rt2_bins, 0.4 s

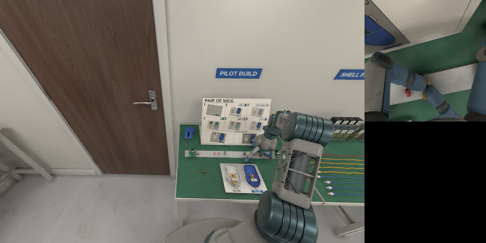R 478 -399 -1, 0 0 -100, -94 -34 0, 4, tips 0 -11 128, 120 0 141, 0 12 128, -121 0 141. Base. Camera 24 150 707, 76 -11 -64, -15 -99 0

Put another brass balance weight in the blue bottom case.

0 128 128 142 128 128 128 253 128 128 128 127 128 129 128 128 128 129 128 129 128 128 128
